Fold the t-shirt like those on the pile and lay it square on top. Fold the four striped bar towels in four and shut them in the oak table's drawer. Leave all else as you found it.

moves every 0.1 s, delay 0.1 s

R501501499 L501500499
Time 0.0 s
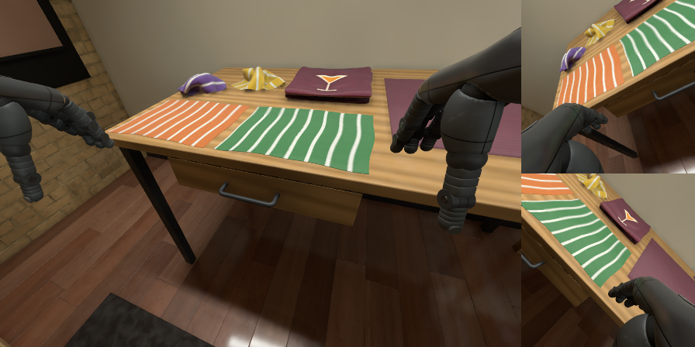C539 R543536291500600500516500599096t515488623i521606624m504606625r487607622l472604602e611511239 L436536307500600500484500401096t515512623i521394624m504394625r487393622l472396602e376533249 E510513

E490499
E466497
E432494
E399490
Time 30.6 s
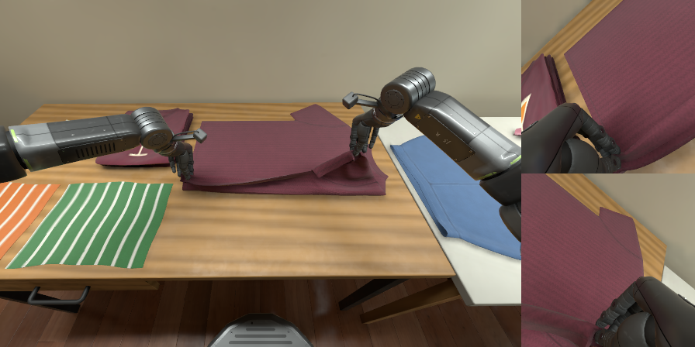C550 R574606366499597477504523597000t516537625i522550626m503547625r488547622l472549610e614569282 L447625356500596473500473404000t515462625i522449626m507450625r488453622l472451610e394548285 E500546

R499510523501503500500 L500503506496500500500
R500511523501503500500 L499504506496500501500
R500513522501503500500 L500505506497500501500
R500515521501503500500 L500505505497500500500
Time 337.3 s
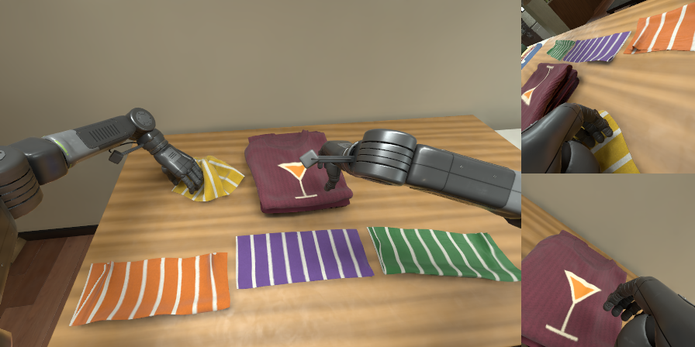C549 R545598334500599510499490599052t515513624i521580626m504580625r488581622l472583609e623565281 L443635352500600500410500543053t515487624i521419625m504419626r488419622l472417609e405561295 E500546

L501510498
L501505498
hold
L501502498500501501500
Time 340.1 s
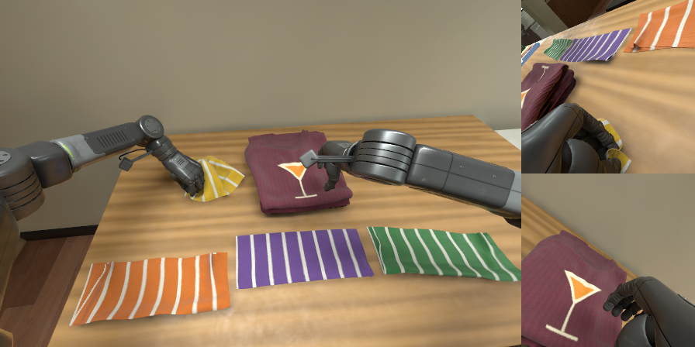C549 R545598335500599510499490599052t515513624i521580626m504580625r488581622l472583609e623565281 L449637350500600500410500543002t515464625i521446626m504449626r488451622l472450609e405561295 E500546

Li500507498
Lt501488497m501504498l500501500
L500501497t502475492i499510496m501507496
Lt504464486i498513494m501510495
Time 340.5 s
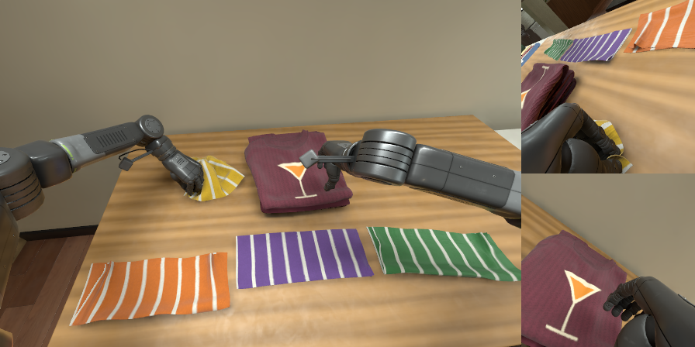C549 R545598335500599510499490599052t515513624i521580626m504580625r488581622l472583609e623565281 L449636350500600501410500543000t515466626i521451625m504450627r488453622l472451609e405561295 E500546

Lt504462484i498515493m501511494
Lm501512494
hold
hold
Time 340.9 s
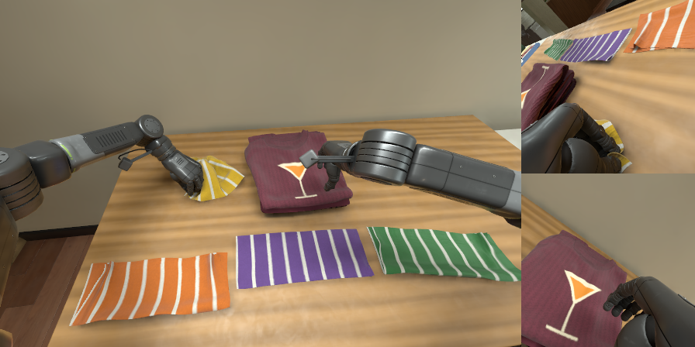C549 R545598335500599510499490599052t515513624i521580626m504580625r488581622l472583609e623565281 L448636350500600501410500543000t514464626i521449626m501450627r488453622l472451609e405560295 E500546

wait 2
L500493498
L500483498
L499471498500498500500
L498463498500496500500
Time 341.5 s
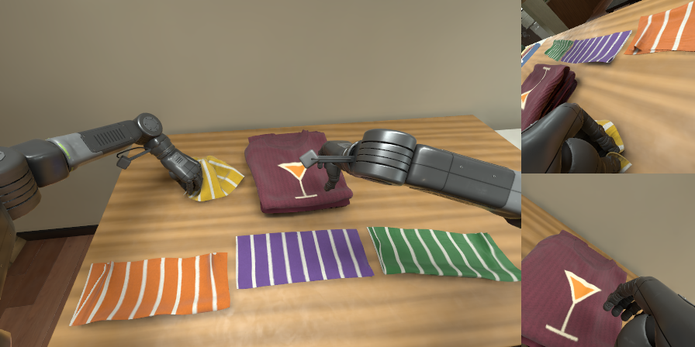C549 R545598334500600510499490600052t515513624i521580626m504580625r488581622l472583609e623565280 L448633350500600500410500543000t514464626i521449626m501450627r488453622l472451609e403558294 E500546

L497459498500494500500e492482495
L496458497500493500500e492480495
L496459497500491500500
L496458497500489500500
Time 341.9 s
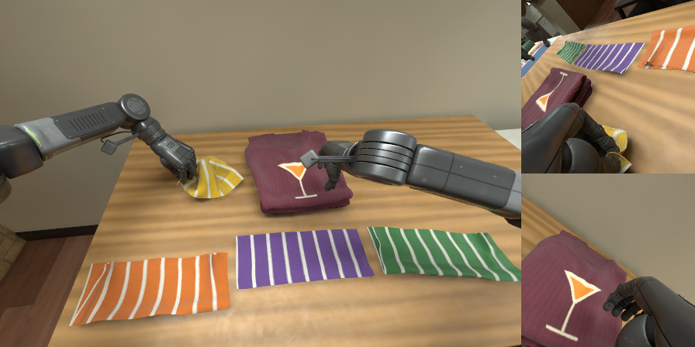C549 R545598334500599510499490599052t515513624i521580626m504580625r488581622l472583609e623565281 L446617350500600501406500535000t514464626i521449626m501450627r488453622l472451609e398549290 E500546

L497459497500486500500
L497459498500485500500
L497460498500485500500e492483491
L498461498500485500500
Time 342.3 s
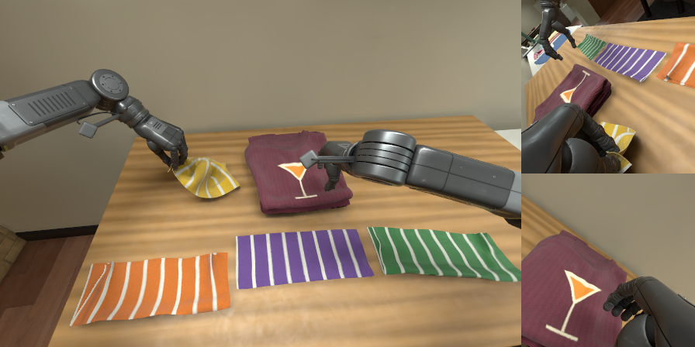C549 R545598335500599510499490599052t515513624i521580626m504580625r488581622l472583609e623565281 L445601349500600501401500517000t514464626i521449626m501450627r488453622l472451609e392542284 E500546

L500462497500485500500
L502463497500486500500
L502464497500486500500
L503464498500485500500e497486492
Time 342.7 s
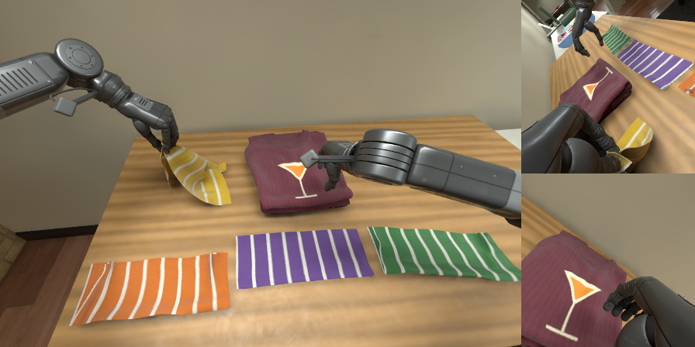C549 R545598334500599510499490599052t515513624i521580626m504580625r488581622l472583609e623565281 L444585349500600501400500497000t514464626i521449626m501450627r488453622l472451609e389536279 E500546

L504464498500484499500e498485493
L505465497500484499500
L505466497500483499500
L506466497500483499500
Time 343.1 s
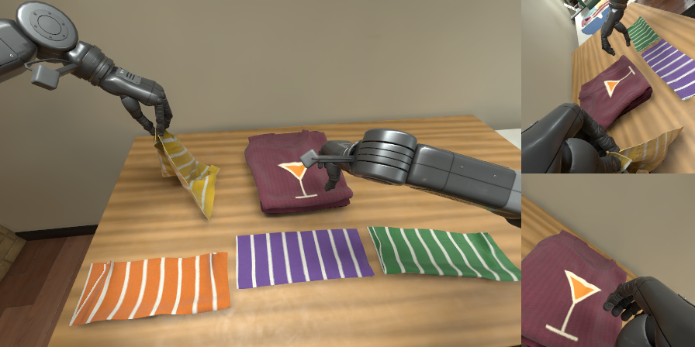C549 R545598334500600510499490599052t515513624i521580626m504580625r488581622l472583609e623565281 L445571349501600501403501475000t514463626i521449626m501450627r488453622l472451609e387529275 E500546

L506467498500483499500
L507468498501483499500
L507470498501483499500e501486494
L507471498501483498500e502484494
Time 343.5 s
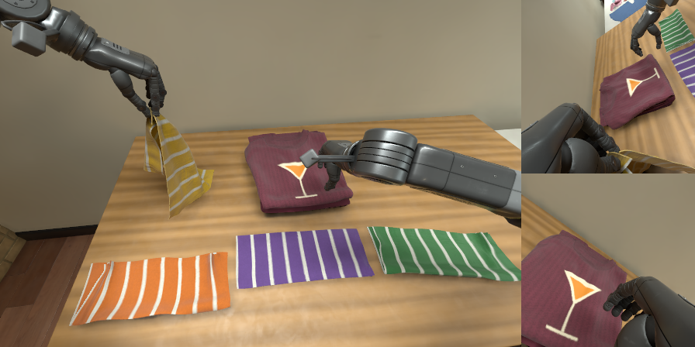C549 R545598334500599510499490599052t515513624i521580626m504580625r488581622l472583609e623565281 L447558348502600502412503453000t514463626i521449626m501450627r488453622l472451609e386524271 E500546

L508472498501483499500e503485495
L508474498501484499500
L509474499501484499500
L510475499502484499500
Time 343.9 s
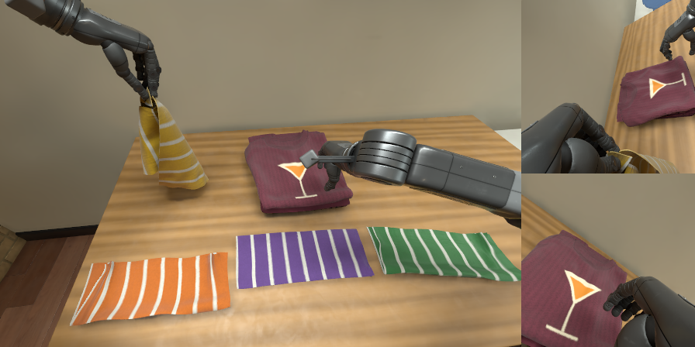C549 R545598335500600510499490599052t515513624i521580626m504580625r488581622l472583609e623565281 L450547349504600503425505434000t514463626i521449626m501450627r488453622l472451609e387517269 E500546

L511476499502484499500
L512476499502483499500
L514477499502483499500
L515478499502484499500e512482500
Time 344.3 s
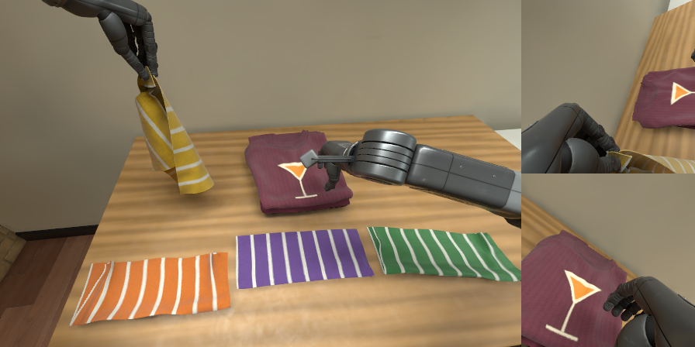C549 R545598335500599510499490599052t515513624i521580626m504580625r488581622l472583609e623565281 L454538349504600507442508419000t514463626i521449626m501450627r488453622l472451609e391511267 E500546

L515479500502484499500e514481500
L516479500502484499500e515481500
L517481499502484499500
L518481499502484499500
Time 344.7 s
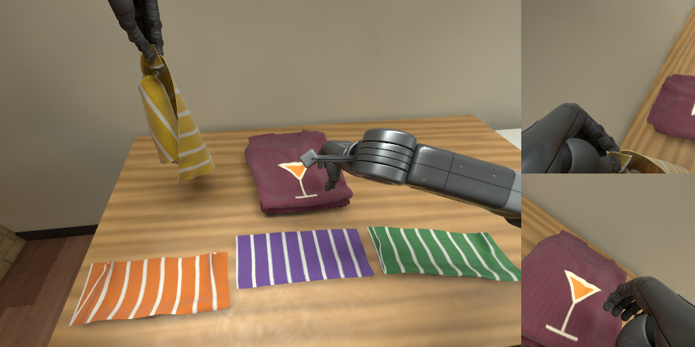C549 R545598335500600510499490599052t515513624i521580626m504580625r488581622l472583609e623565281 L459529349504599510462511408000t514463626i521449626m501450627r488453622l472451609e397501266 E500546

L517484499502485500500
L515486500502487500500
L512490500502490500500
L508493499502493500500
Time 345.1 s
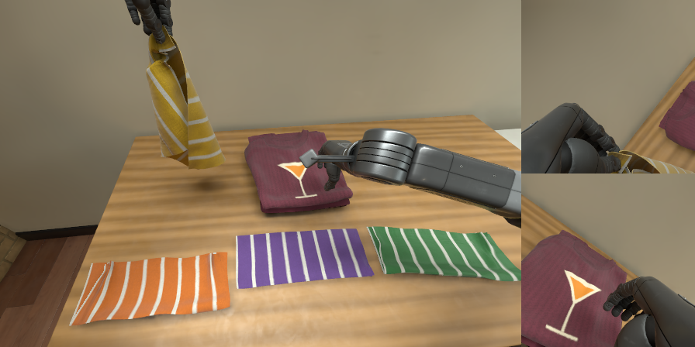C549 R545598335500599510499490599052t515513624i521580626m504580625r488581622l472583609e623565281 L465523350502599513481513403000t514463626i521449626m501450627r488453622l472451609e404494266 E500546

L505497498
hold
hold
hold
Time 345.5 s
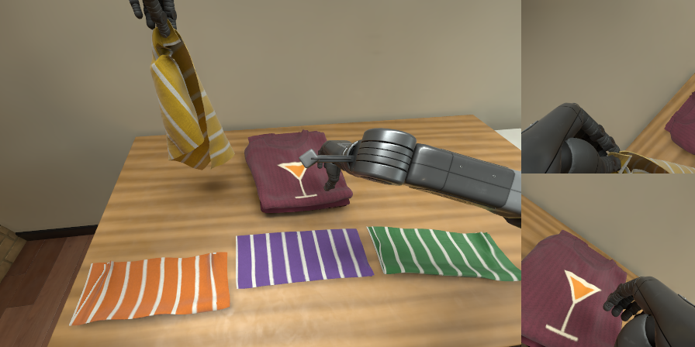C549 R545598335500599510499490599052t515513624i521580626m504580625r488581622l472583609e623565281 L466522350502599515485515402000t515463626i521449626m501450627r488453622l472451609e405493266 E500546

hold
L502500499
hold
L502500498
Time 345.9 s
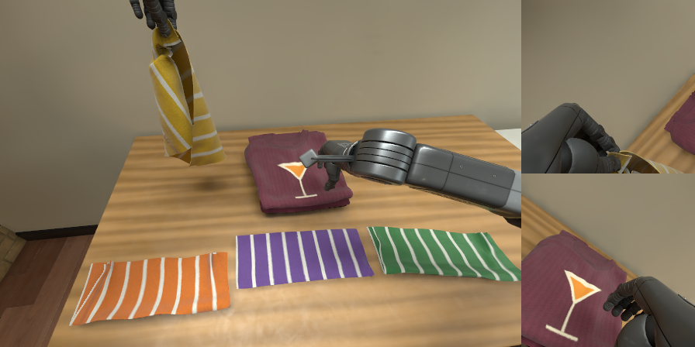C549 R545598335500599510499490599052t515513624i521580626m504580625r488581622l472583609e623565281 L466522350502599515485515402000t515463626i521449626m501450627r488453622l472451609e405493266 E500546

L502500498
hold
hold
hold
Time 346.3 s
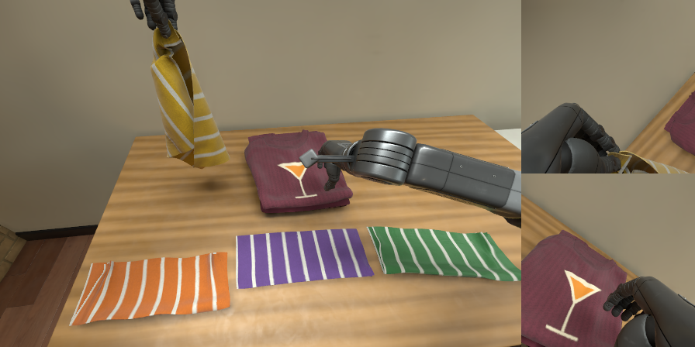C549 R545598335500599510499490599052t515513624i521580626m504580625r488581622l472583609e623565281 L467522350502599515485515402000t515463626i521449626m501450627r488453622l472451609e405493266 E500546

hold
hold
hold
hold
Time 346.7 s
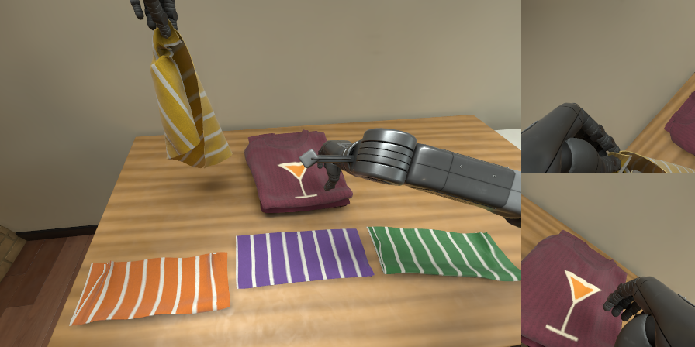C549 R545598335500599510499490599052t515513624i521580626m504580625r488581622l472583609e623565281 L467523350502599515485515402000t515463626i521449626m501450627r488453622l472451609e405493266 E500546

hold
hold
hold
hold
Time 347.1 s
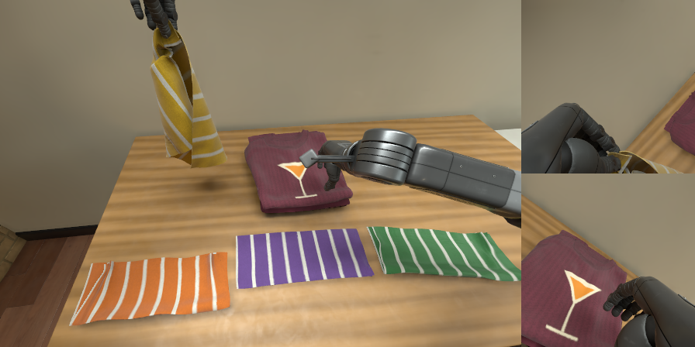C549 R545598335500599510499490599052t515513624i521580626m504580625r488581622l472583609e623565281 L467523350502599515485515402000t515463626i521449626m501450627r488453622l472451609e405493266 E500546

hold
hold
hold
hold
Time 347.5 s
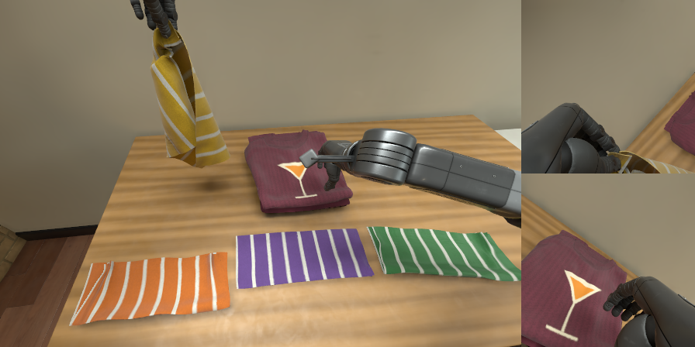C549 R545598335500599510499490599052t515513624i521580626m504580625r488581622l472583609e623565281 L467523350502599515485515402000t515463626i521449626m501450627r488453622l472451609e405493266 E500546

hold
hold
hold
hold
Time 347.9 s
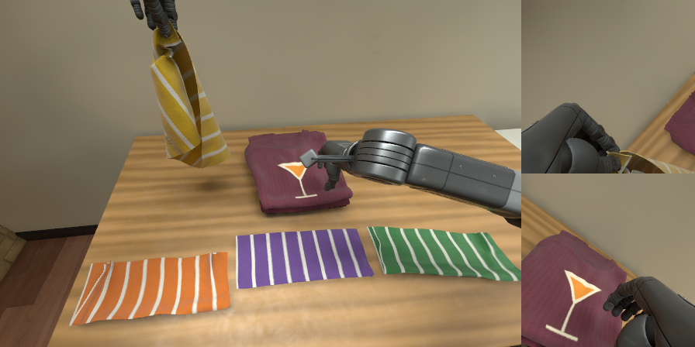C549 R545598335500599510499490599052t515513624i521580626m504580625r488581622l472583609e623565281 L467523350502599515485515402000t515463626i521449626m501450627r488453622l472451609e405493266 E500546

hold
hold
hold
hold
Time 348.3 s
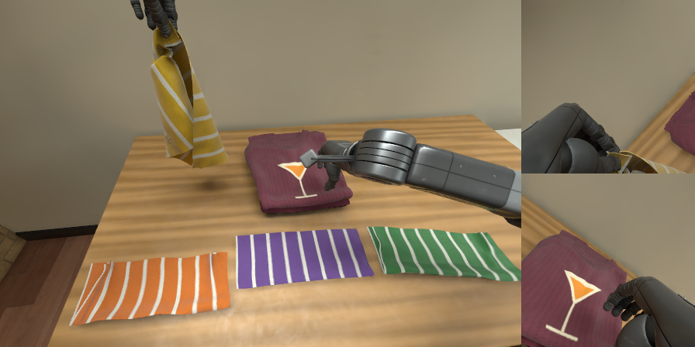C549 R545598335500599510499490599052t515513624i521580626m504580625r488581622l472583609e623565281 L467523350502599515485515402000t515463626i521449626m501450627r488453622l472451609e405493266 E500546

hold
hold
hold
hold
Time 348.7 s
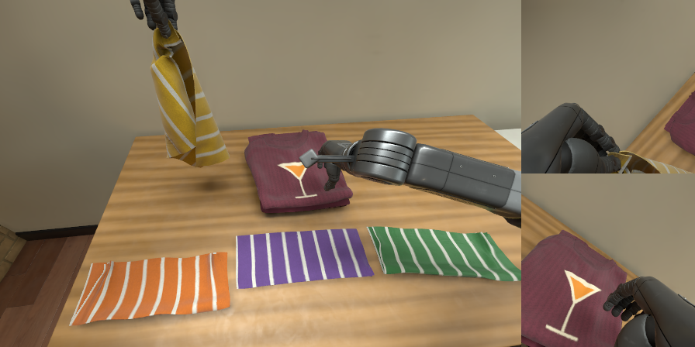C549 R545598335500599510499490599052t515513624i521580626m504580625r488581622l472583609e623565281 L467523350502599515485515402000t515463626i521449626m501450627r488453622l472451609e405493266 E500546

hold
hold
hold
hold
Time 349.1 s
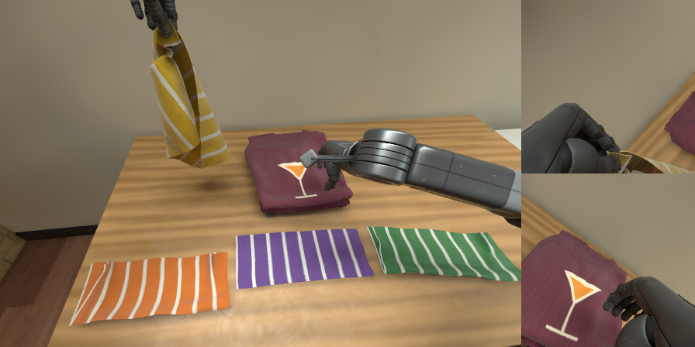C549 R545598335500599510499490599052t515513624i521580626m504580625r488581622l472583609e623565281 L467523350502599515485515402000t515463626i521449626m501450627r488453622l472451609e405493266 E500546

hold
B497499500
B490496502
B481491503
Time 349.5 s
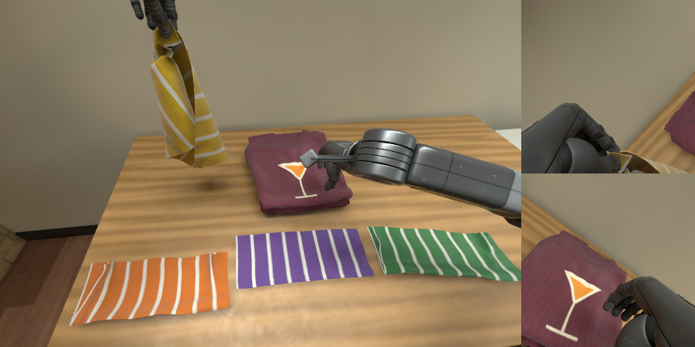C549 R545598334500600510499490600052t515513624i521580626m504581625r488581622l472583609e624565279 L467523350502599514485515402000t515463626i521449626m501450627r488453622l472451609e406493264 E500546

B472486505
B463482507
B455478511
B448474512
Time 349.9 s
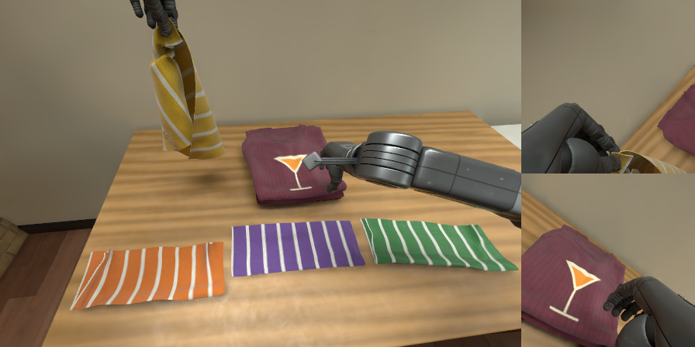C550 R545599330499600509499491600052t515513624i521580626m504581625r488581622l472583609e622564272 L467523347501599514485514402000t515463626i521449626m501450627r488453622l472451609e402493254 E500546

B445473511
B440472510
B440472510
L504503504499500500500 B438470510
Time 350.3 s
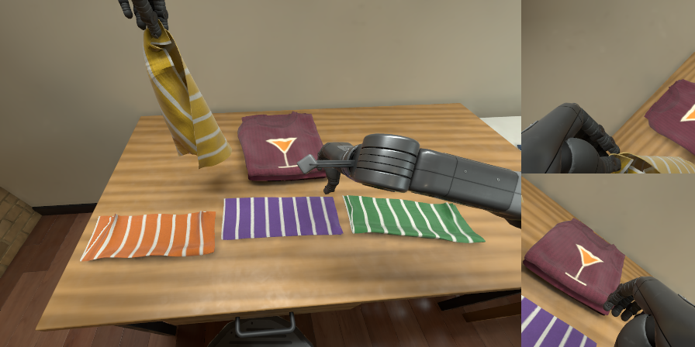C550 R544597331500599511499489599052t515513624i521580626m504581625r488581622l472583609e622565275 L465522346502599515485515402000t515463626i521449626m501450627r488453622l472451609e402494256 E500546

B440470511
B441471510
B445474510
B451477508
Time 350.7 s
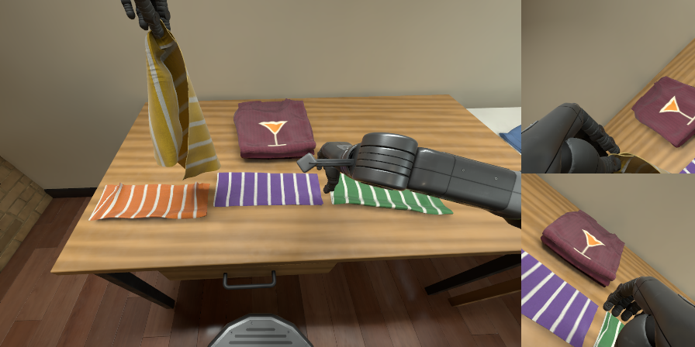C550 R543598331500599510499490599052t515513624i521580626m504581625r488581622l472583609e621565276 L465522346502599515485515402000t515463626i521449626m501450627r488453622l472451609e401494257 E500546

B458480507
B461484505
B471488505
B484492503
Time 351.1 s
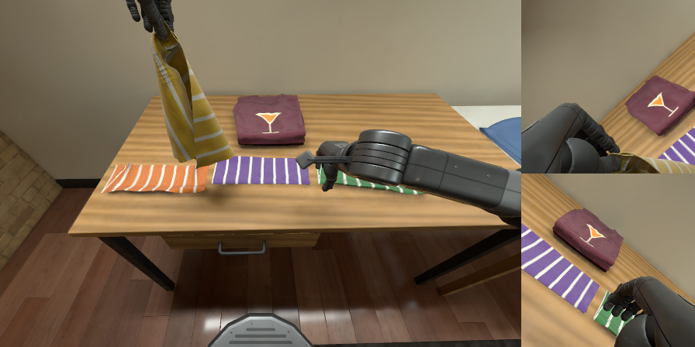C548 R543598337500599511499489599052t515513624i521580626m504581625r488581622l472583609e619567286 L465522352502599515485515402000t515463626i521449626m501450627r488453622l472451609e402496271 E500546

hold
hold
hold
hold
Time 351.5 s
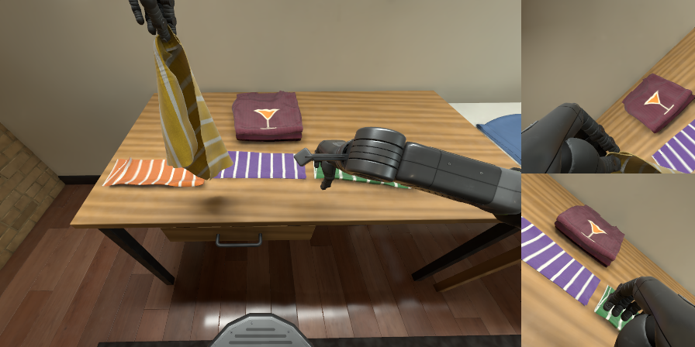C549 R543599337500600510499490600052t515513624i521580626m504581625r488581622l472583609e619567285 L464524353502599514485514402000t515463626i521449626m501450627r488453622l472451609e402496270 E500546

hold
hold
hold
hold
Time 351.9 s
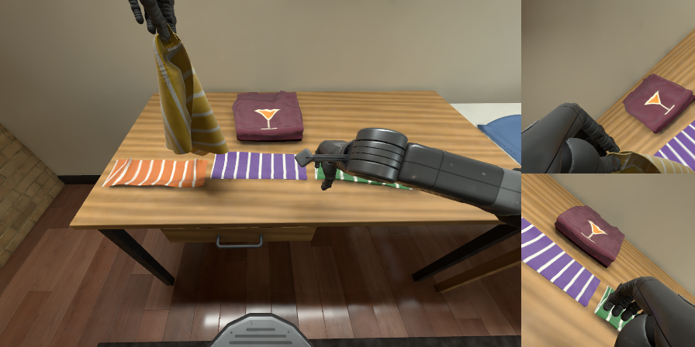C549 R543599337500599510499490599052t515513624i521580626m504581625r488581622l472583609e619567285 L465523352502599515485515402000t515463626i521449626m501450627r488453622l472451609e402496270 E500546

hold
hold
hold
hold
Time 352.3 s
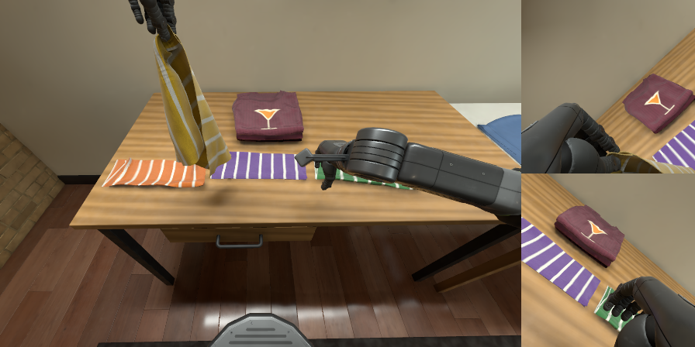C549 R543599337500600510499490599052t515513624i521580626m504581625r488581622l472583609e619567285 L465524353502599514485515402000t515463626i521449626m501450627r488453622l472451609e402496270 E500546

hold
R499500500500501503500 L500501500500498500500
R498499501499501506500 L501502501500495500500
R497499501499502509500 L502503501500493500500
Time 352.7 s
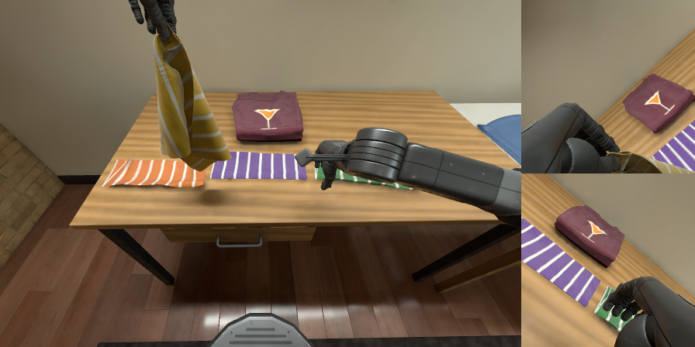C549 R543599337497599510500490600052t515513624i521580626m504581625r488581622l472583609e620567284 L465524353502599514486514402000t515463626i521449626m501450627r488453622l472451609e403496270 E500546

R495498502499503511500 L502503501500491500500
R494499502499504513500 L502503502500490500500
R494498503499504513500 L502503503501489500500
R494499503500504513500 L502504503501489500500
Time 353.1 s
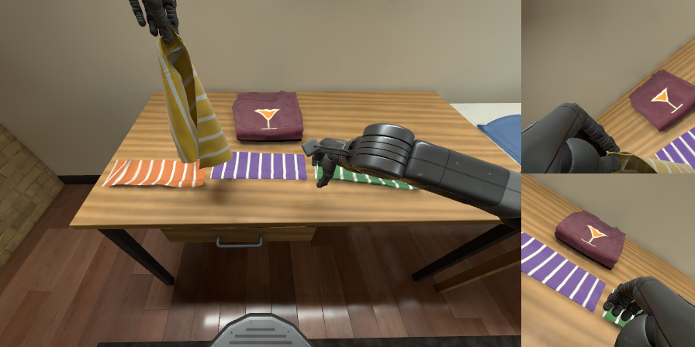C549 R540598338482598509506492600052t515513624i521580626m504581625r488581622l472583609e621569282 L465525354500599514499514401000t515463626i521449626m501450627r488453622l472451609e407493271 E500546

R493498503500504513500 L503504503500490500500
R492499503500504513500 L502504503500490500500
R492499503500504512500 L502504503500489500500e511499508
R492499503500505512500 L502503503500489500500e511500509
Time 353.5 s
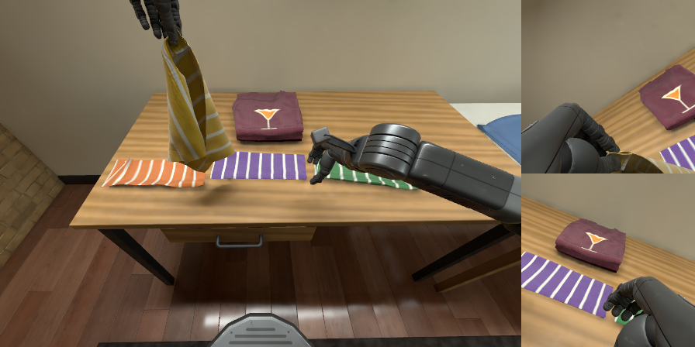C549 R537597340466593510512494599052t515513624i521580626m504581625r488581622l472583609e622572280 L466526356498599515513515402000t515463626i521449626m501450627r488453622l472451609e411491273 E500546

R492499503501505512500 L502504503500489500500
R491499503501505512500 L502503503500490500500
R491500503501505512500 L502504502500489500500
R490500503501506512500 L502503502500489500500
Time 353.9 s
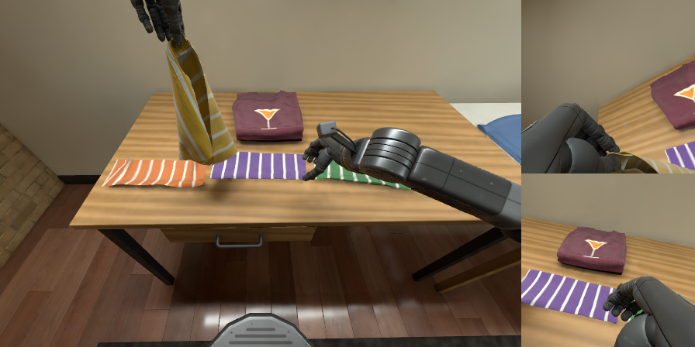C549 R533596342452586513520496598052t515513624i521580626m504581625r488581622l472583609e622575278 L467527357496599514528515405000t515463626i521449626m501450627r488453622l472451609e416490275 E500546

R490500504502506512500 L501504503500489500500
R489500503502506512500e497507499 L501504503500489500500
R490500503502506512500 L502504503501489500500
R490500503502506511500 L502503503501489500500
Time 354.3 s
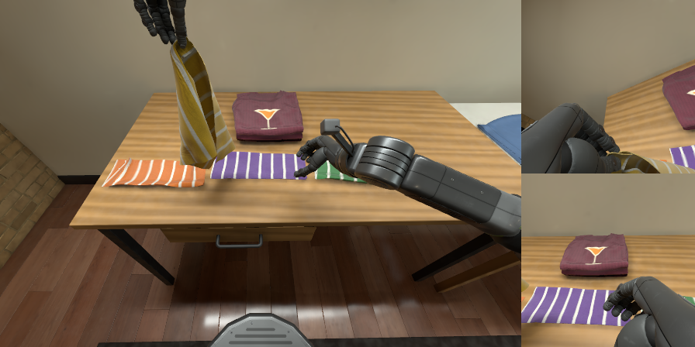C549 R529595344439577519528498596052t515513624i521580626m504581625r488581622l472583609e621579277 L468529359494599513542514410000t515463626i521449626m501450627r488453622l472451609e422489278 E500546

R489502503502506511500 L502504503500489500500
R488501504502507511500 L501504503500488500500
R488501504503507511500 L502504503500488500500
R487501504503508511500 L502504503500488500500e521498505
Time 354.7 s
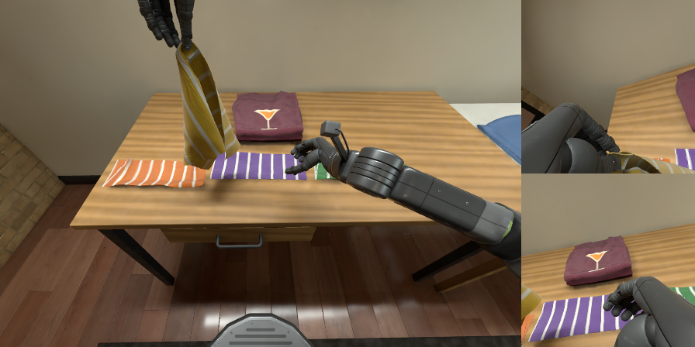C549 R524595346430566527537501593052t515513624i521580626m504581625r488581622l472583609e617585277 L469530361492599512556515418000t515463626i521449626m501450627r488453622l472451609e429489281 E500546

R487501504503508511500 L502504503500488500500
R486501504503508510500 L502504503500488500500e517504509
R486501505504508510500 L502504504500488500500e514509513
R485501505504508510500 L502504504500488500500e515509512
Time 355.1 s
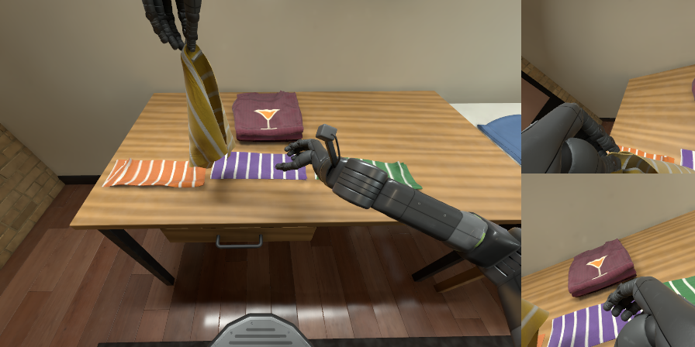C549 R519595348425554538546503589052t515513624i521580626m504581625r488581622l472583609e611593278 L470531362490599510569514429000t515463626i521448626m501450627r488453622l472451609e436491284 E500546

R485501505504509510500 L501504504501488500500
R485501505504509510500 L502504503501488500500
R484501505505509509500e476519503 L502504503500488501500
R484502505505509509500e474518503 L502504503500488501500
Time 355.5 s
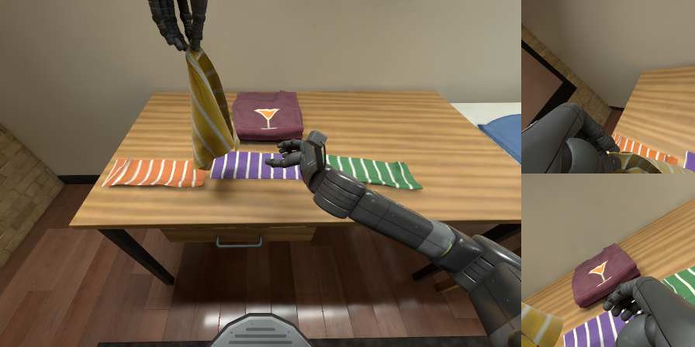C549 R513594351423541549556506583052t515513624i521580626m504581625r488581622l472583609e602602278 L471532364488599509580515441000t515463626i521448626m501450627r488453622l472451609e443493288 E500546

R483502505505510509500e471519502 L502504503500488500500
R482503505505510509500 L502505504500488500500
R482502506505510508500 L501504504500488500500
R484502505505509507500 L501504503500489500500
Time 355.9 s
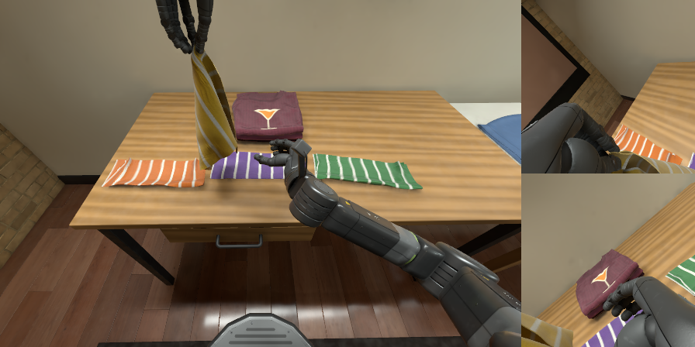C549 R506594354427528562566508575052t515513624i521580626m504581625r488581622l472583609e590610278 L472534366486599506588515455000t515463626i521448626m501450627r488453622l472451609e451497291 E500546

R486501505505508507500 L501503502501490500500
R489501503504506505500 L501503501501492500500e511511508
R491501502503505503500 L501502501500494500500
R495501500501503502500
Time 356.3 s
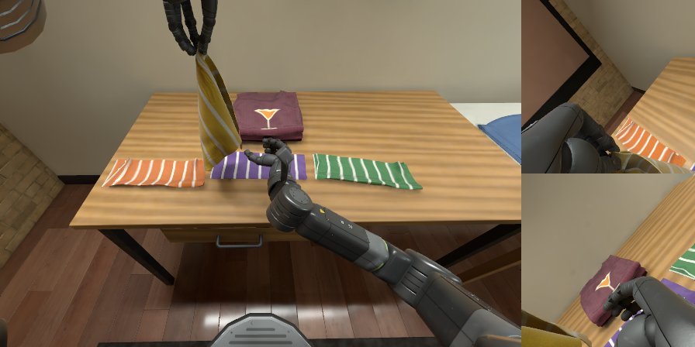C549 R502594357432518571573509568052t515513624i521580626m504581625r488581622l472583609e581614278 L473534367486599505593515467000t516463626i521448626m501450627r488453622l472451609e455501294 E500546

hold
R500501499500500500500
hold
hold
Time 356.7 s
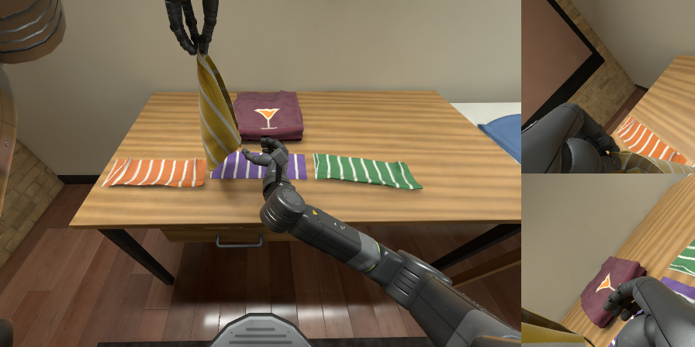C549 R501594357433517572574510567052t515513624i521580626m504581625r488581622l472583609e580615277 L473535367486599504594515469000t516463626i521448626m501450627r488453622l472451609e456501295 E500546

hold
hold
R500501500 L497501499
R500501501 L497502499
